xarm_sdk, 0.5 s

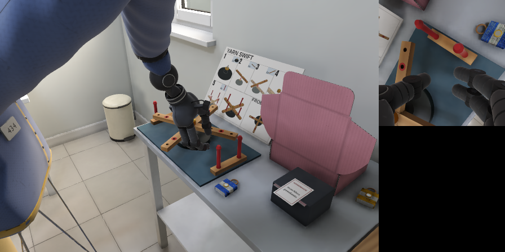R 678 -29 117, 44 11 -89, -58 -72 -38, 34, tips 0 -29 176, 15 28 178, -15 28 178. Base. Camera 462 -778 617, 19 84 -50, 97 -25 -4
arm.set_servo_cartesian([678.5, -29.1, 117.2, -157.0, -14.9, -44.9])
arm.set_gripper_position(190)
arm.move_thumb(0.0, -28.9, 176.4)
arm.move_index(15.2, 27.6, 177.8)
arm.move_middle(-15.2, 27.5, 177.8)
base.move(0.0, 0.0, 0.0)

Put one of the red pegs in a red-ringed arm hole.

arm.set_servo_cartesian([678.6, -57.6, 112.5, -158.8, -23.8, -30.5])
arm.set_gripper_position(188)
arm.move_thumb(0.0, -28.5, 176.2)
arm.move_index(15.2, 27.8, 177.8)
arm.move_middle(-15.2, 27.7, 177.8)
